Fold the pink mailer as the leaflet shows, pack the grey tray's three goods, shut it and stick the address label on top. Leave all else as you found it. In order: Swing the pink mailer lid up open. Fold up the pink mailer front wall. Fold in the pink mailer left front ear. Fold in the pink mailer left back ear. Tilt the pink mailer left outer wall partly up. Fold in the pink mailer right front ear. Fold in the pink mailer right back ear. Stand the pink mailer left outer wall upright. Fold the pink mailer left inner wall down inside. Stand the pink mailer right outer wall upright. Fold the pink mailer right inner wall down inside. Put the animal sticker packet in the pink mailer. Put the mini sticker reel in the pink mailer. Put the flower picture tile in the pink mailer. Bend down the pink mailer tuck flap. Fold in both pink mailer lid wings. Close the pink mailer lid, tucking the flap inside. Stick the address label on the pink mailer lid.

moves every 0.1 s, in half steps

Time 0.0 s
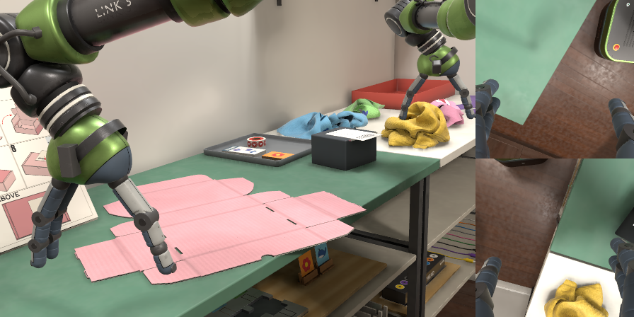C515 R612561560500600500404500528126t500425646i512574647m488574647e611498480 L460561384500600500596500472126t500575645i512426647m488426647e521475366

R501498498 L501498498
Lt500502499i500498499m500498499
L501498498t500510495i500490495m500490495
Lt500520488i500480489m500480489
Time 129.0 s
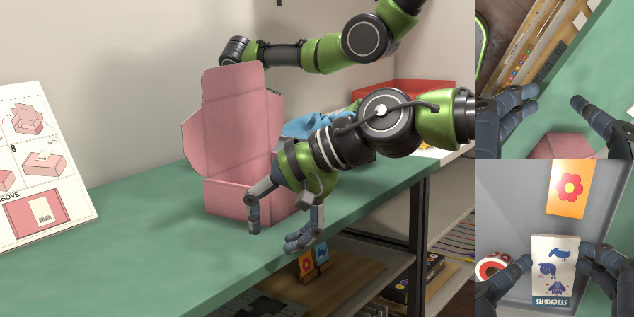C515 R506579601501600500462501408051t500465645i512535646m488532647e569515537 L509578433461588527410458510037t500528646i512473647m488473646e621517376

R551438445503472489500
R570448429503470489500
R579454423503470489500
R586460421502472491500
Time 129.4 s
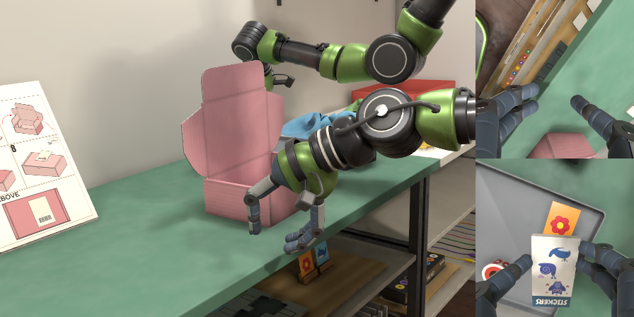C515 R516570590507600503478504403051t500465645i512535646m488532647e580525528 L509578433461588527410458510037t500528646i512473647m488473646e621517376

R588464420500472492500
R590470420498474492500
R588472418498476494500
R585476415498476494500
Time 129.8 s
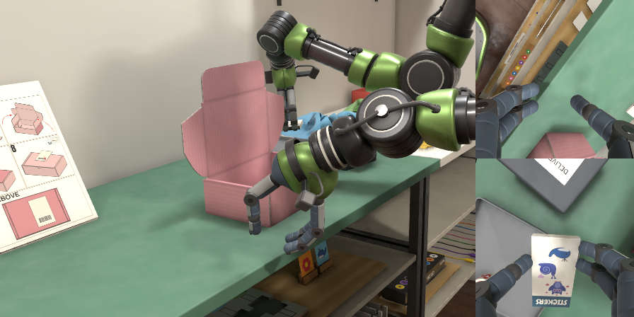C515 R530565577509599504492505400051t500465645i512535646m488532647e594534518 L509578433461588527410458510037t500528646i512473647m488473646e621517376

R582478412499476496500
R578480407497478497500
R571482402498478499500
R556488398496478499500
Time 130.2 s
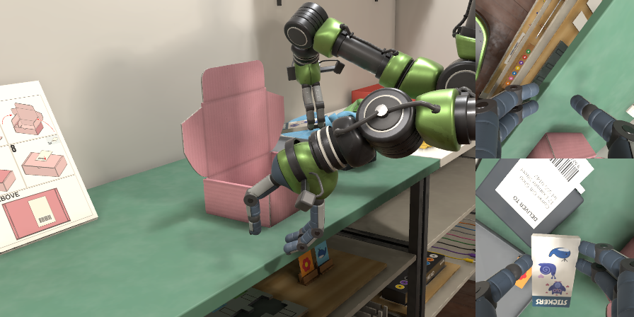C515 R542562562510599505505504400051t500465645i512535646m488532647e608539508 L509578433461588527410458510037t500528646i512473647m488473646e621517376

R539494392496476501500
R522498389495476503500
R508502384495476503500
R494504386495478505500
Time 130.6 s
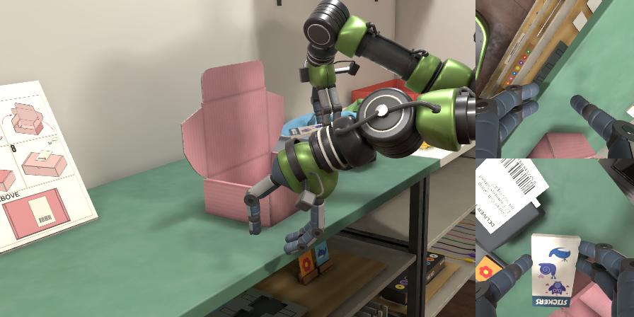C515 R546562544508600504518502402051t500465645i512535646m488532647e619540502 L509578433461588527410458510037t500528646i512473647m488473646e621517376

R481506389495478505500
R460508399493480506500
R444512407494482508500
R426516418494484508500
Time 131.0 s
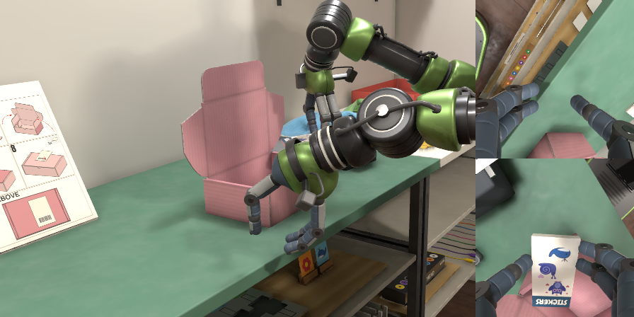C515 R539563528504600502529501404051t500465645i512535646m488532647e622540501 L509578433461588527410458510037t500528646i512473647m488473646e621517376

R412520428496486507500
R400522438496486507500
R401522448496488507500
R427514466
